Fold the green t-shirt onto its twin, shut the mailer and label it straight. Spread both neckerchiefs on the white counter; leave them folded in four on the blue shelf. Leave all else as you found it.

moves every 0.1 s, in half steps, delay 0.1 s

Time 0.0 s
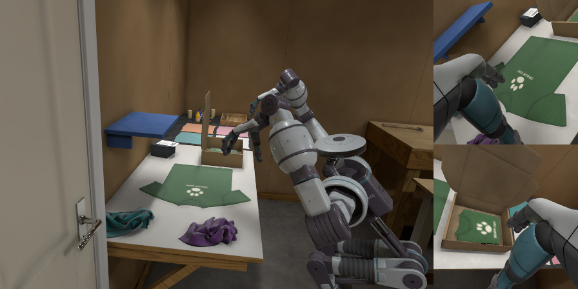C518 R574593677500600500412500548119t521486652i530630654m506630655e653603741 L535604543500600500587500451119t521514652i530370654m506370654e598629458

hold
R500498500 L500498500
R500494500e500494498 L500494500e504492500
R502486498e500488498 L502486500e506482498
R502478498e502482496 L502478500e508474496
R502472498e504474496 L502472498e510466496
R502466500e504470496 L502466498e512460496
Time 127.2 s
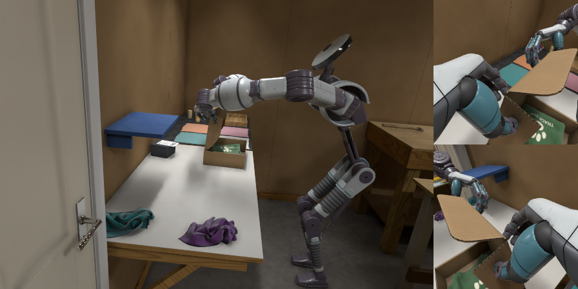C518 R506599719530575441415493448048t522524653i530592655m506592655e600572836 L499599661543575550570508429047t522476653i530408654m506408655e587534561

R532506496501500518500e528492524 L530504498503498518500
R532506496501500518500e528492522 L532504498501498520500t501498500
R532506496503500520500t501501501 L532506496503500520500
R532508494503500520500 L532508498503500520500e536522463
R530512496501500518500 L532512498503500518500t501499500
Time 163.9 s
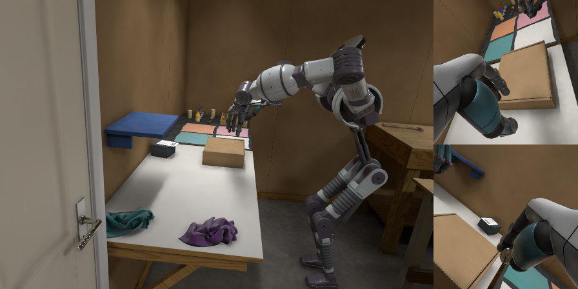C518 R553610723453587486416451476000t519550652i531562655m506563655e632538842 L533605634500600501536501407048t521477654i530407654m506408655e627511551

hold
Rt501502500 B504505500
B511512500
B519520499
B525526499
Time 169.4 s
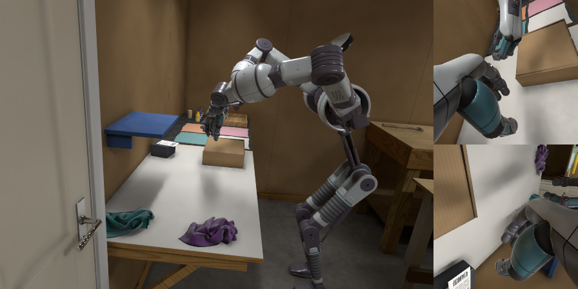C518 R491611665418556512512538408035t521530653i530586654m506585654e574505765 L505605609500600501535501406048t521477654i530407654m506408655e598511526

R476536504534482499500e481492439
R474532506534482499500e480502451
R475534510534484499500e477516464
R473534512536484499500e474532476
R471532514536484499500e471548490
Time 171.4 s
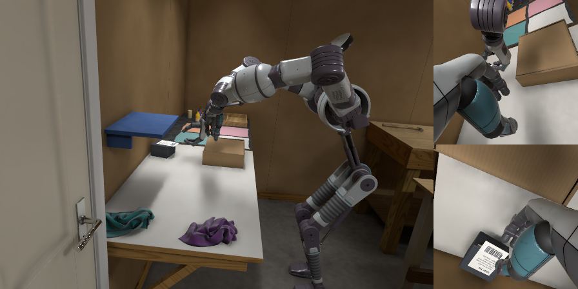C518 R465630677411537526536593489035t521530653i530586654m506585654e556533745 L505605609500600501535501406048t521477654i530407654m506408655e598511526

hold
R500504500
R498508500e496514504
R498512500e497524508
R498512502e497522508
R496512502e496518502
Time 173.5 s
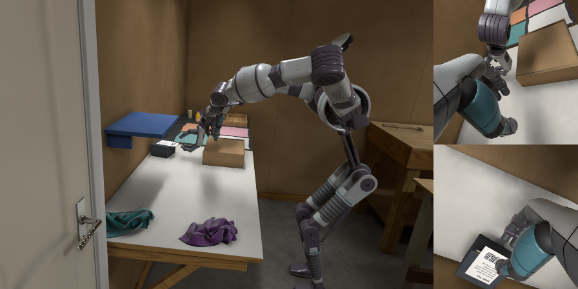C518 R461641678410536526534593490035t521530653i530586654m506585654e553548747 L505605609500600501535501406048t521477654i530407654m506408655e598511526

R492506503
R492508503500500502500
R490508503502500504500
R490508503
R490504503500500502500
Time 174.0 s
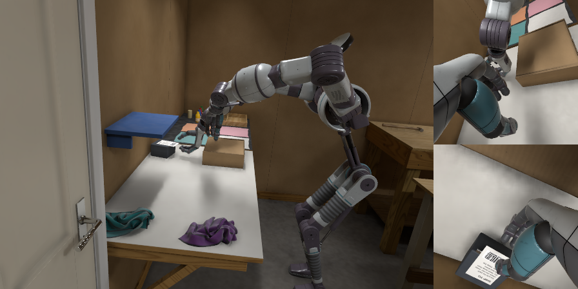C518 R459643679409534526532594491035t521530653i530586654m506585654e553550746 L505605609500600501535501406048t521477654i530407654m506408655e598511526

R490504503500500502500
R490504503
R490506503500500502500e498520502
R488504505500500502500e501520508
R490506505500500502500e500516506
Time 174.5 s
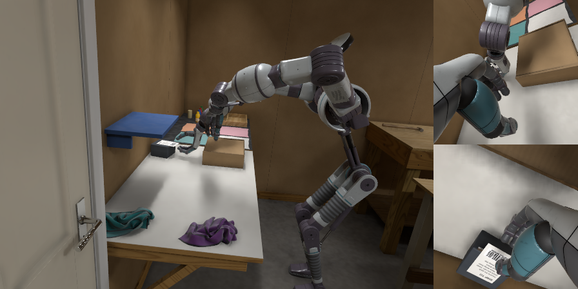C518 R456644680409532526531595491035t521530653i530586654m506585654e553552746 L505605609500600501535501406048t521477654i530407654m506408655e598511526

R490502503e500514504
R490504503502500504500
R488502503
R490502501
R490502503500500502500
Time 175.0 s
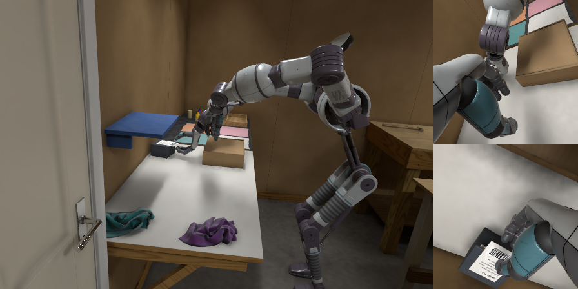C518 R453645681408530527529595492035t521530653i530586654m506585654e552556746 L505605609500600501535501406048t521477654i530407654m506408655e598511526

R490502503
hold
hold
hold
Rt500502500i500498500m500497500
Rt500504500i500496500m500495500
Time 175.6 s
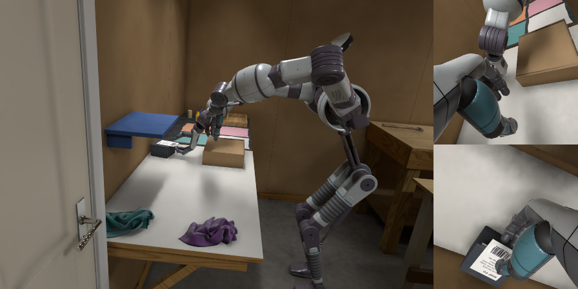C518 R452645681408529527528596492035t521530653i530586654m506585654e552557746 L505605609500600501535501406048t521477654i530407654m506408655e598511526

Rt500504500
Rt500504500i500496500m500495500
Rt500503500i500496500m500495500
Rt500503500i500496500m500495500
Rt500503500i500496500m500495500
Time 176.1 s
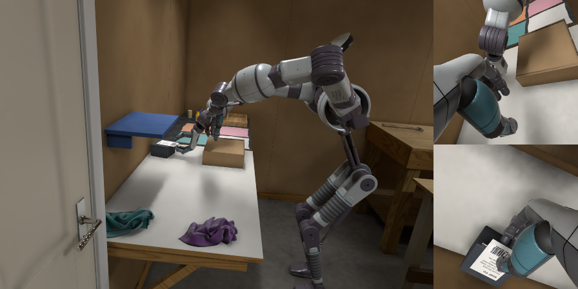C518 R452645681408529527528596492022t521536653i530579654m506577654e552557746 L505605609500600501535501406048t521477654i530407654m506408655e598511526

Rt500503500i500496500m500495500
Rt500504500i500496500m500495500
Rt500504500i500496500m500495500
Rt500504500i500496500m500495500
Rt500504500i500495500m500495500
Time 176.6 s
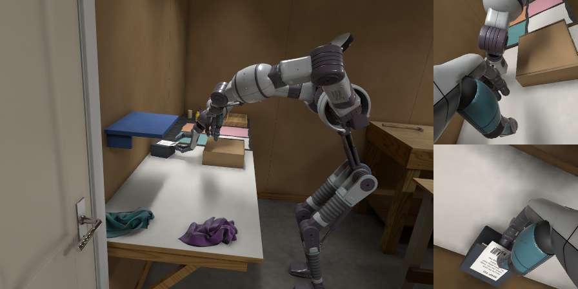C518 R452645681408529527528596492010t522541653i530573654m506570655e552557746 L505605609500600501535501406048t521477654i530407654m506408655e598511526

Rt500504500i500495500m500496500
Rt500504500i500495500m500497500
Rt499504500i500495500
Rt499504500
Rt500501499i500499499m500498499
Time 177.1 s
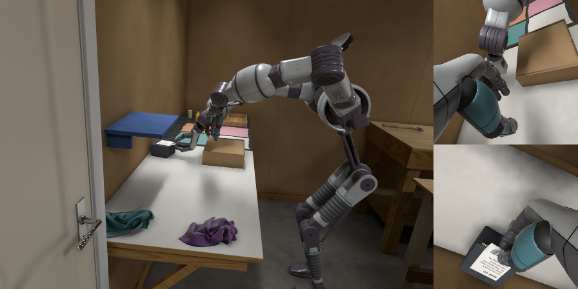C518 R452645681408529527528596492000t522546653i530566655m506565655e552557746 L505605609500600501535501406048t521477654i530407654m506408655e598511526

Rt501504498i500498498m500497498
Rt501508497i500496498m501496498
hold
hold
hold
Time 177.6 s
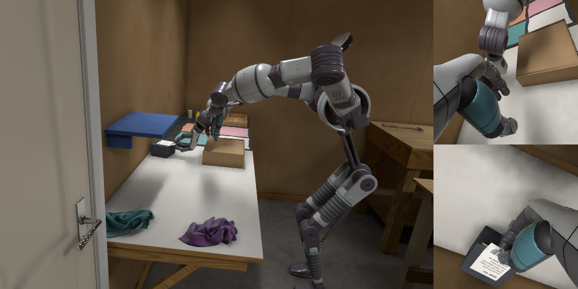C518 R452645681408529527528596492000t522547653i530564654m506564654e552557746 L505605609500600501535501406048t521477654i530407654m506408655e598511526

Rm500496498
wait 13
R500498500
R500494500
R500488500498500498500
R498486500498500496500
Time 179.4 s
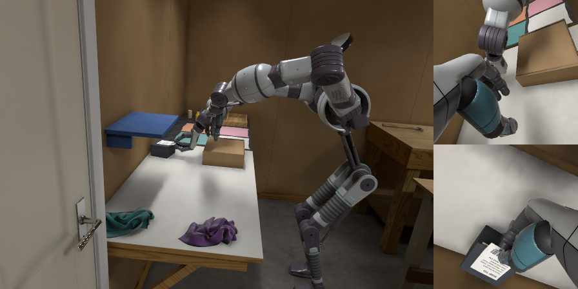C518 R451644681408529527528596492000t522547653i530564654m506564654e552557746 L505605609500600501535501406048t521477654i530407654m506408655e598511526

R498488500
R498488500500498498500
R498488500500498498500
R500486500498500496500
R500488500
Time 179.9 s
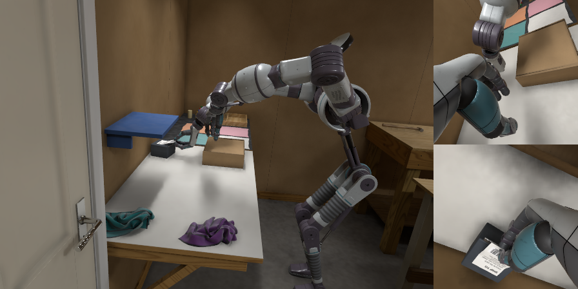C518 R451641681409532526531595491000t522547653i530564654m506564654e553555747 L505605609500600501535501406048t521477654i530407654m506408655e598511526

R498486502500500498500
R496488500500500498500
R496488500498500496500
R498488500
R498486502500500498500
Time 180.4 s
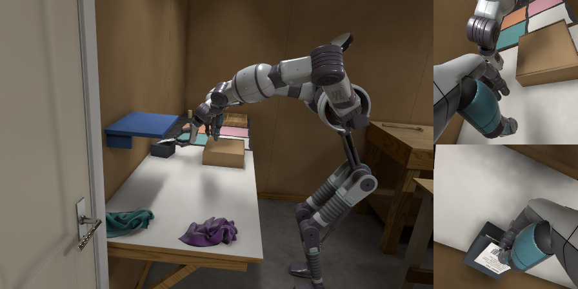C518 R450638681410535525534594490000t522547653i530565654m506563654e553554747 L505605609500600501535501406048t521477654i530407654m506408655e598511526

R498488500500500496500
R498488500
R498490500500500498500
hold
hold
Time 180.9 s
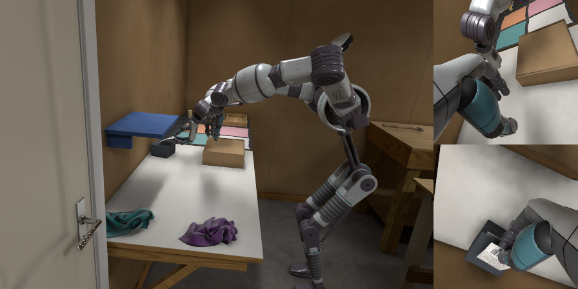C518 R450635681411537525536593490000t522547653i530565654m506563654e553552748 L505605609500600501535501406048t521477654i530407654m506408655e598511526

hold
hold
R502494500 L500500502t500498500i500501500m500501500
R502486500 L500500506500502500500t500494500i500504500m500505500
R504478502t502508498i500497499 L501500510502502500500i500505500
R506474502 L501502514502502500500t500494500i500505500m500505500
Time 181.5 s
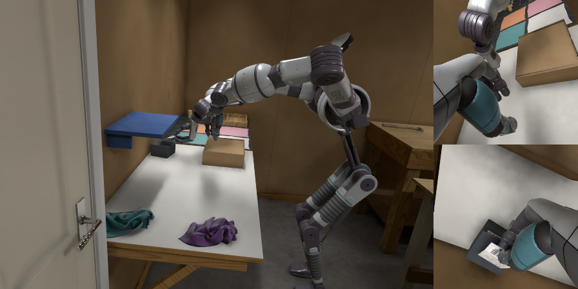C518 R450633682411537525536593490000t522547653i530565654m506563654e553551748 L505605610500600501534501406042t521473654i530410654m506411655e598511526

R508470501 L501502514502504502500t500495500i500505500m500505500
R508468501500498500500 L499500516t500500499i500501500m499500500
R512470503e507472512 L501500518502504502500t500496499i500503500m500502500
R518472503e507472512 L502502520502504500500t500499500i500501500m500501500
R524478502500498498500 L502502520502506500500t500498500m500501500
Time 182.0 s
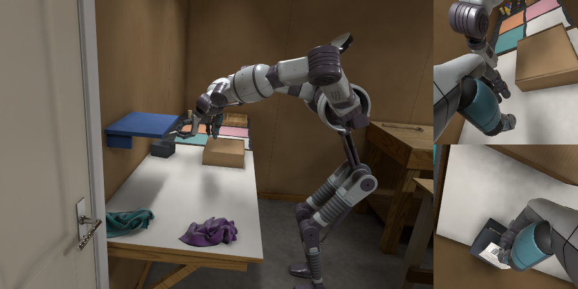C518 R453625682410537524536593490000t522548653i530565654m506563654e554547751 L505605615499600503531503405032t521468653i530415655m506416655e596511527

R530486504 L502502522504506502500t500494499i500504499m500503499
R539492507500496498500 L502502522504506502500t500500501i500501500m500501500
R546492505500496498500 L502502520504508502500t500501500
R555490506500496498500 L502500522504508500500
R561492505500496496500e517482537 L502502520504506500500m500499500
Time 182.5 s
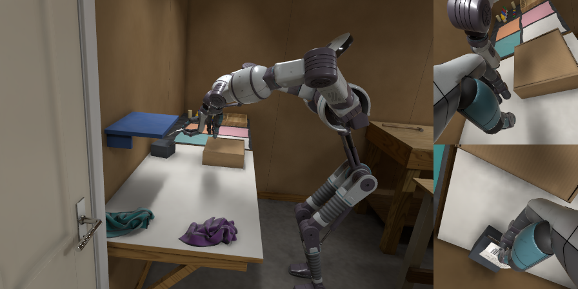C518 R463622683410539521537592491000t522548653i530565654m506563654e557542757 L505606620499600506525506403029t521466653i530417654m506417654e594513528

R567494507500496496500e517482535 L502502520506506502500
R571494507500496498500e519480537 L502502520506508502500
R571494507500496498500e519484537 L501502518504508502500
R573498507500496496500e519484535 L502502520504508502500
R571498507500496496500 L502502520504506500500
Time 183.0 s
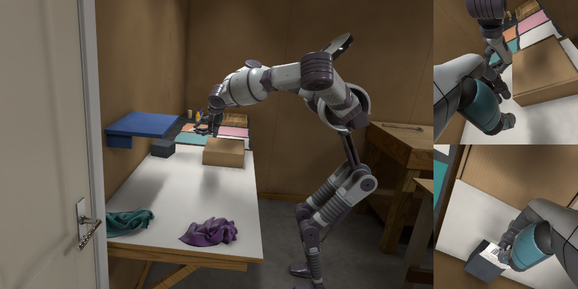C518 R481620684410540517540591492000t522548653i530565654m506563654e562538767 L506606626498599510519510402030t521467653i530417654m506417654e591516528

R571498505500496498500 L502502520504506500500
R567498505500496498500 L502502522504508502500
R562500503500496496500 L504506522504508502500
R558502504e511492517 L502504524504508500500
R558504502500498498500e509492513 L502506524504508500500
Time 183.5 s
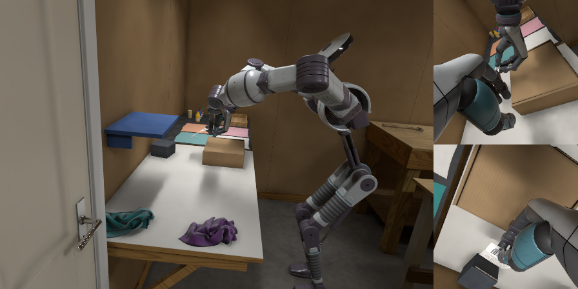C518 R499620685410542514542591493000t522548653i530565654m506563654e566535775 L506607631498599514512514402030t521467653i530417654m506417654e588519530

R558504502500498498500e511492515 L502508524504510500500e483516507
R558504502500496498500e509494515 L502508524504510500500e484520505
R558510504e507500514 L504514524502508500500e483522507
R556504502500498498500e507498512 L502508524504508502500e485512509
R556508502500498498500e507500510 L504510524504508500500e483510511
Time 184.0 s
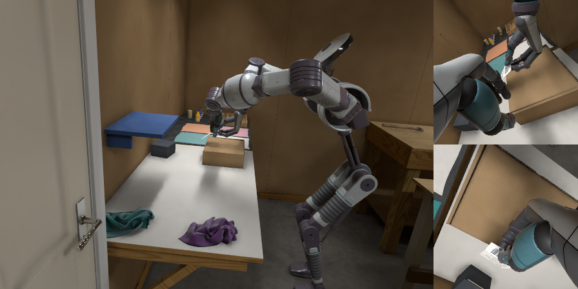C518 R515621686411543511543590494000t522548653i530565654m506563654e569534778 L507609638500599517504517401030t521467653i530417654m506416654e583523532

R554512502500496498500 L504512524504508500500e483516509
R550512500500496498500 L504514524502508500500
R544512501 L504514522502508500500
R540510499500498498500 L502510520502506500500
R536510499500498498500 L501510516502506500500
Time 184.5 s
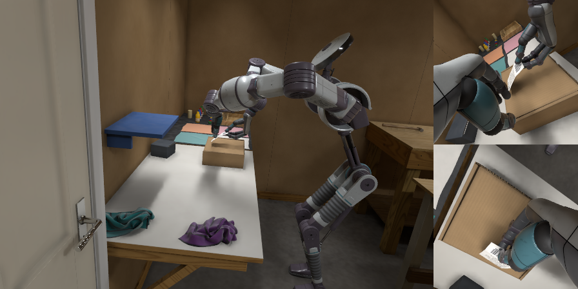C518 R528624686411544509544590495000t522548653i530565654m506563654e570535781 L508612644501598519497519402030t521467653i530417654m506416654e579526535

R530508500 L503508514
R526506500500498498500 L503508512502504500500
R522506500 L503506510
R516506501 L501504508502504500500
R510504499 L500502506
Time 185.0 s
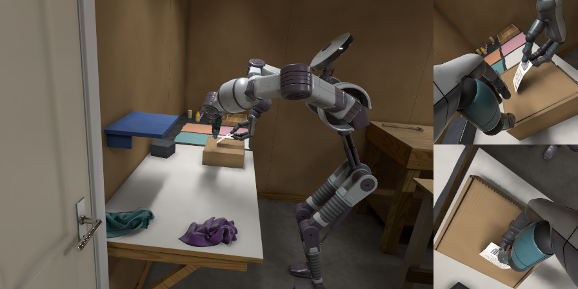C518 R535626686411545507545589496000t522548653i530565654m506563654e570536781 L509614648502598520494521402030t521467653i530417654m506416654e576528537

L500502502500500500500
R500500500
hold
hold
hold
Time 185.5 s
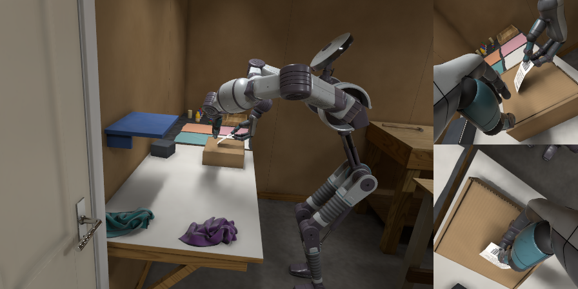C518 R536626686411546507545589496000t522548653i530565654m506563654e570536781 L509614648502598521493521402030t521467653i530417654m506416654e576528537

R498502500
R496502500
R494504500t501508497m500498499
R492506503
R490508503
R490508503502500498500
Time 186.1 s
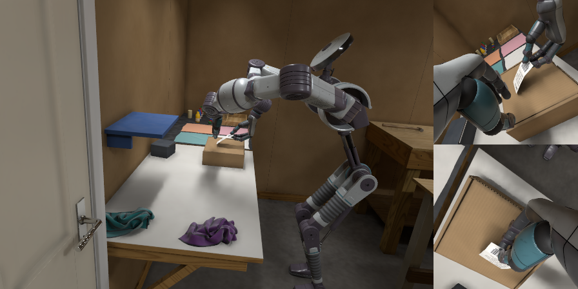C518 R535627686411546507545589496000t522548652i530565654m506564654e570537782 L509614648502598521493521402030t521467653i530417654m506416654e576528537

R492508503
R494510500
R498510500500500498500e498498498
R500510500
R502510500500498498500
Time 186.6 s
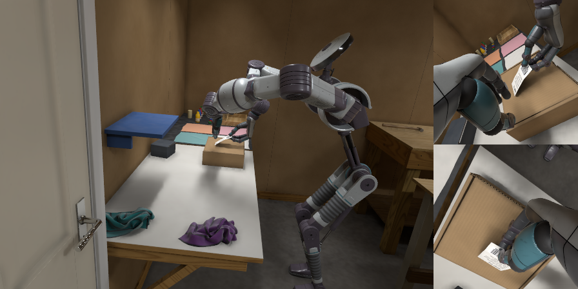C518 R533630687412547508547588497000t522548652i530565654m506564654e569538781 L509615648502598521493521402030t521467653i530417654m506416654e576528537

R504510500500498496500
R506510500
R506510500500500498500
R506510500500500498500
R504510500500500496500
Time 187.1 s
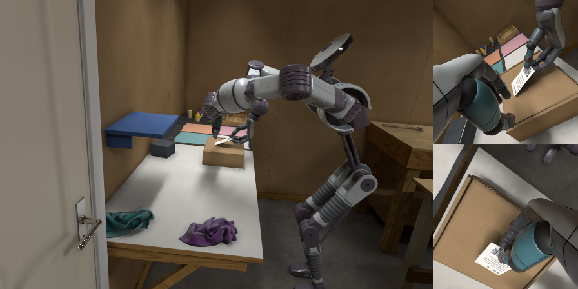C518 R534632687413549507549587497000t522548652i530565654m506564654e569539781 L509614648502598521493521402030t521467653i530417654m506416654e576528537

R504510500
R504510500500500498500
R504512500500500496500
R504512500
R502510500
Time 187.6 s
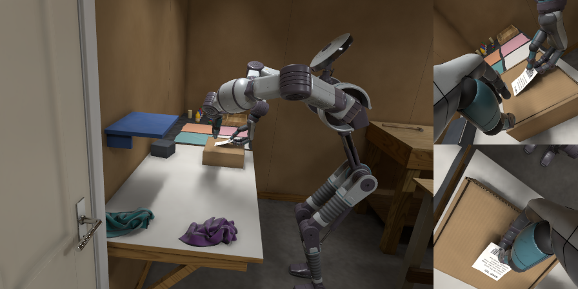C518 R536635686414551507551586497000t522548652i530565654m506564654e569541781 L509614648502598521493521402030t521467653i530417654m506416654e576528537

R502508500500500498500
R502506500
hold
hold
L500500502
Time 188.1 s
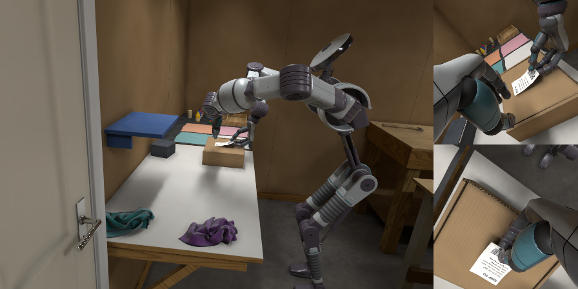C518 R536637686415553507553585496000t522548652i530565654m506564654e568542781 L509614648502598521493521402030t521467653i530417654m506416654e576528537

L501500510
L504500522498500500500
L505502538496500500500
L506504548494500502500
L508510558494500502500
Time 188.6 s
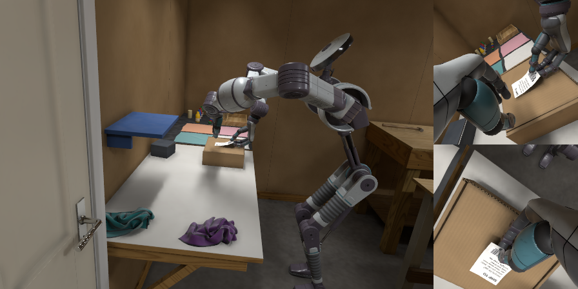C518 R536637686415553507552585497000t522548652i530565654m506564654e568542781 L509615652502598519493520402030t521467653i530417654m506417654e574527540

L509514562494500500500e471486544
L511518561494500500500
L509520560494500500500
R500502500 L508524558494500502500e471498546
L508526554494500502500e473510538
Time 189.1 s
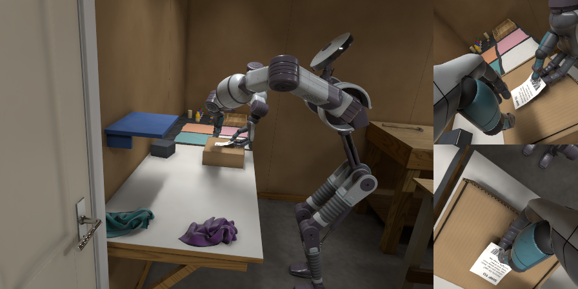C518 R536637686415553507553585497000t522548652i530565654m506564654e568542781 L511619667501599513493513401030t521467653i530417654m506417654e566522553

L510528549494500500500e473520534
L508528548494500500500e472526532
L507536546494500502500e472548522
L507540542494500502500e473574508
L507542536494500500500e474586502
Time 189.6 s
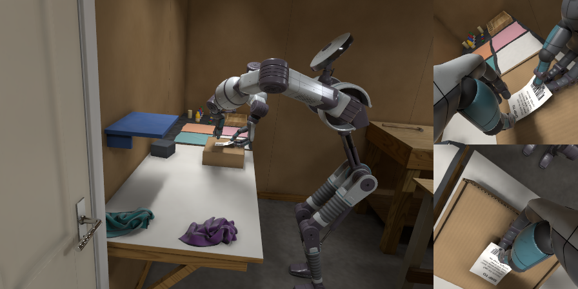C518 R536637686415553507552585496000t522548652i530565654m506564654e568542781 L514626680500600507493507401030t521467653i530417654m506417654e559528562

Re500502500 L504538528494500500500e480582502
L504532522496500500500e486568501
L503524514e492554499
L501512508498500502500e496528500
hold
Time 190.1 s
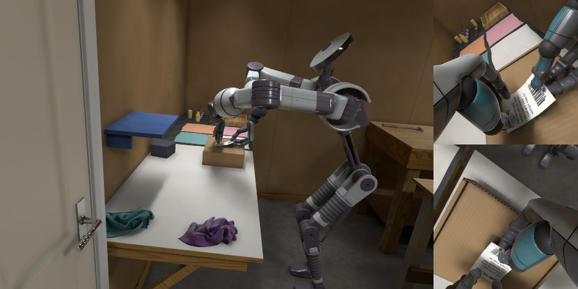C518 R536637686415552507552585496000t522548652i530565654m506564654e568541781 L515635687500600502492502400030t521467653i530417654m506416654e554546563

hold
hold
hold
hold
L500502500
L500506500
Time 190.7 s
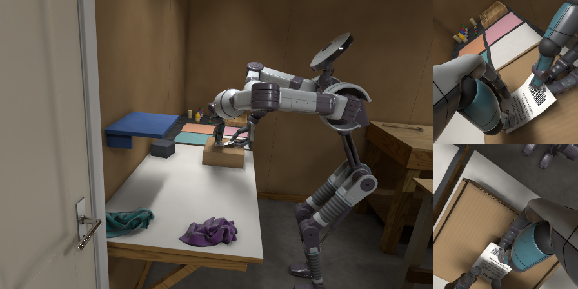C518 R536637686415553507553585497000t522548652i530565654m506564654e568542781 L515636687500600501492501400030t521467653i530417654m506416654e554548563

L500508500
L500508500
L500508500
L500508500
L500508500
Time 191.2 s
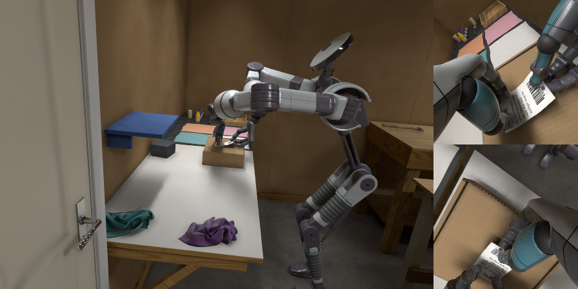C518 R536637686415553507553585497000t522548652i530565654m506564654e568542781 L515638687500600502492501400030t521467653i530417654m506416654e554549563

L500508500
L502510500
Lt500501501
hold
L500508500
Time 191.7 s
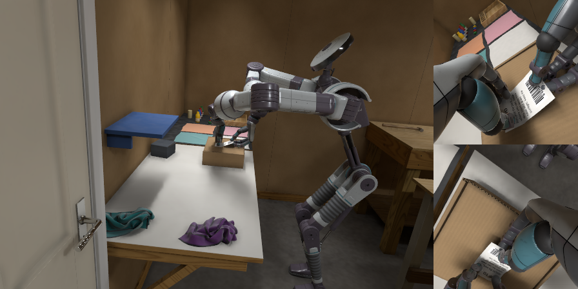C518 R536637686415553507552585497000t522548652i530565654m506564654e568542781 L515639687499600501492501400029t521467653i530417654m506416654e553549563

hold
hold
Lt500502500
hold
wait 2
Rt500497500i500499500m500499500 Le501518492
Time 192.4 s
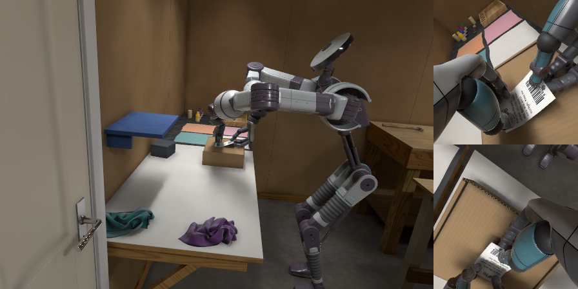C518 R536637686415553507552585497000t522548652i530565654m506564654e568542781 L515639687499600501492501400030t521467653i530417654m506416654e553548564

Rt501498499i500499500m500499500
Rt502498499i500501500
Rt503498499i500501500
Rt502496500 Lt500502501
Rt499493501m500500499
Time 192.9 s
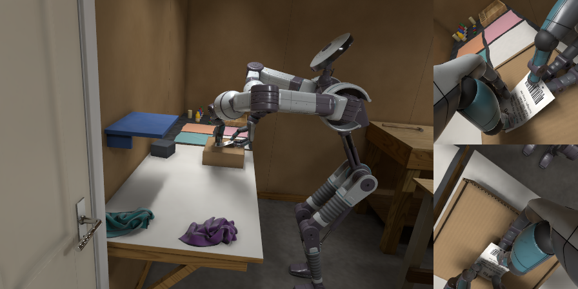C518 R536637686415553507552585497000t525544651i530565654m506564654e568542781 L515639687499600501492501400030t521467653i530417654m506416654e553550563

Rt497492501
Rt497492501 L500508498
Rt497493500
Rt498493500
Rt498494500
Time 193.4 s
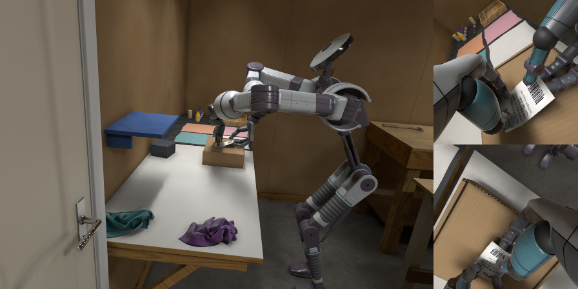C518 R536637686415553507552585497011t521533652i530565654m506564654e568542781 L515639687499600501492501400029t521467653i530417654m506416654e553550563

Lt500503500
hold
R504500500
R508500499
R512500499
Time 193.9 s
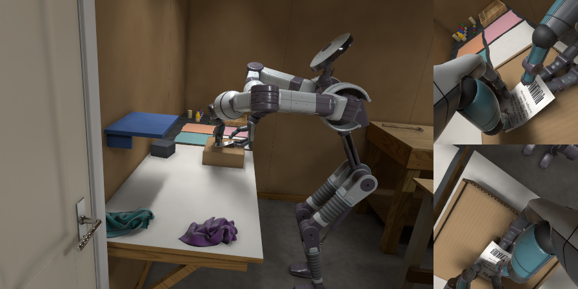C518 R536637686415553507552585497016t520528653i530566654m506564654e568542781 L515639687500600501492501400030t522467653i530417654m506416654e553550563

R516498499t500501500
R516498499m500499500
R514498499m500499500 Lt498502501
R512498499
R510498499t500499500 Lt497502501
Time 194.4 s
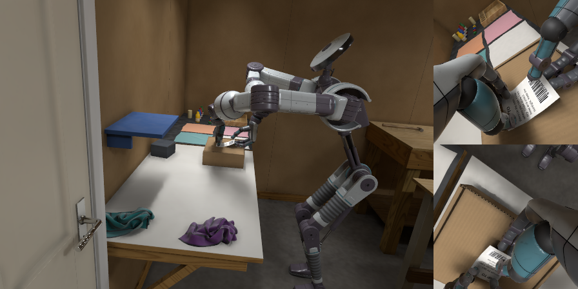C518 R540637686415553507552585497015t520529653i530565654m506564654e568542781 L515639687500600501492501400031t523468653i530417654m506416654e553550563

R510498499
R510498499 Lt497502500
R510498499
R510498499
R510498499
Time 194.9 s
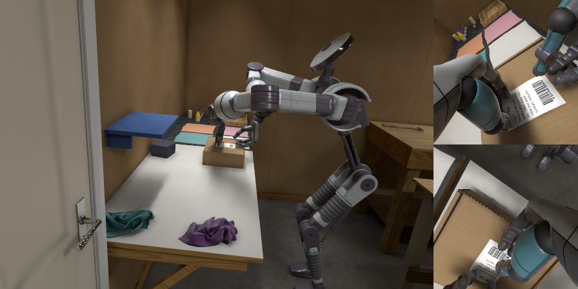C518 R543636686415553507552585497016t520528653i530565654m506564654e568542781 L515639687500600501493501400030t522468654i530417654m506416654e553550563

R510498499 Lt496501500
R510496499
R510496501
R510496501
R508496501
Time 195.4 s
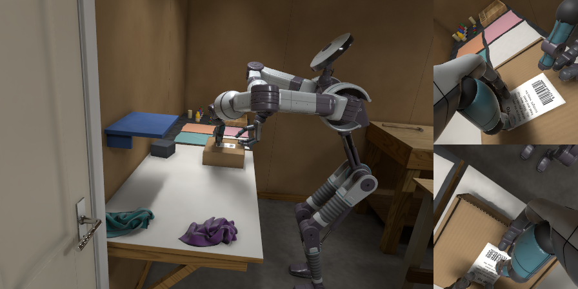C518 R546635686415553507552585497016t520528653i530565654m506564654e568541781 L515639687500600501493501400030t521468653i530417654m506416654e554550563

R508496499
R508494501
R508494501
R508494501e502488498
R508494501
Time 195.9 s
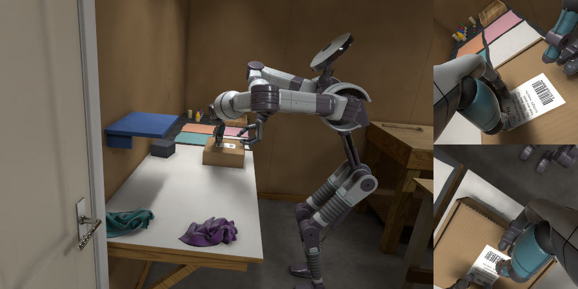C518 R549633686415553507552585496016t520528653i530565654m506564654e569540781 L515639687500600501493501400030t521468653i530417654m506416654e553550563

R508494501
R508496503 Lt498501499
R506492504
R506492502 Lt499501500
R508492501
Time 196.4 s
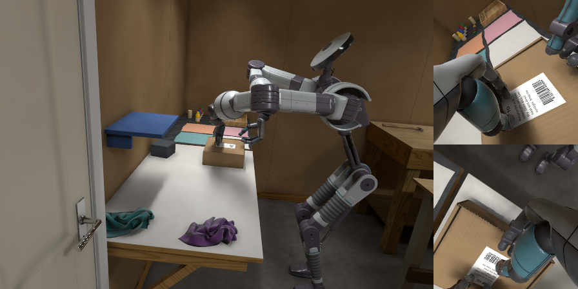C518 R551631687415553507552585496016t520528653i530565654m506564654e569538781 L515639687500600501492501400031t520468653i530417654m506416654e554550563

R508492501
R506492504
R506492504 Lt500501500
R506492504
R506494502
